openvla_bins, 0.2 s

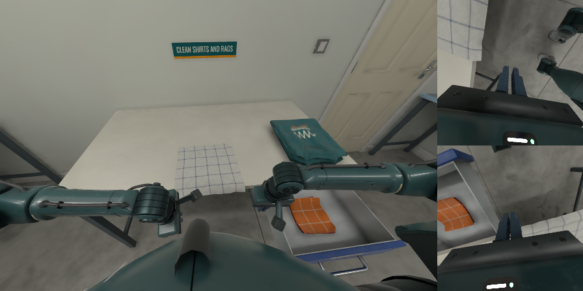R 149 215 504, -8 66 75, -100 -2 -8, 4. L -131 237 480, 4 55 83, 21 81 -55, 8. Base. Head -7 43. Camera 1380, 0 -73 -68

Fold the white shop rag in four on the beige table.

126 126 134 139 138 151 28 124 127 133 142 130 130 30 128 128 128 128 128
